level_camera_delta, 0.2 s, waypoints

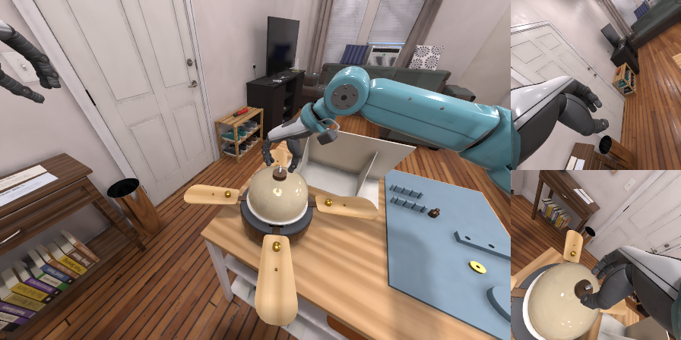R 66 276 365, 1 100 1, -84 0 53, 46, tips 15 16 124, 21 78 126, 4 77 125. L -388 78 334, -1 94 34, 5 34 -94, 26, tips 15 -26 124, 21 -68 125, 5 -68 125. Base. Head 0 39. Camera 545, 0 63 78, 100 0 0

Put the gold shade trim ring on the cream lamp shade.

R500500500500500500509t500483501i497518501m501475480 L500500500500500500499t500500500i500499500m500501500 B500500500 E500500
